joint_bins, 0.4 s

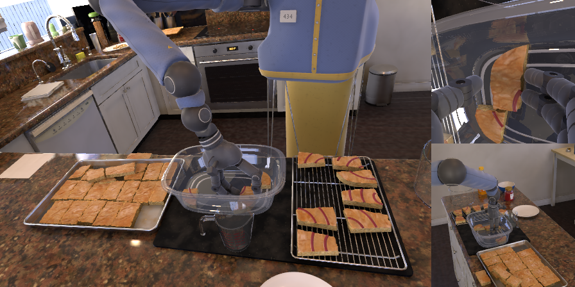R joints 103 28 -121 105 -43 14 -112, 729 1 51, -7 37 -93, 15 -91 -38, 52, tips 0 -38 177, 15 37 178, -15 36 178. Torso joints 785. Base. Camera 1230 297 615, -67 -49 -55, -50 85 -15

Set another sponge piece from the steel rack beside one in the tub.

113 145 139 131 154 137 120 88 128 128 128 128 128 128 128 128 128 128 128 128 128
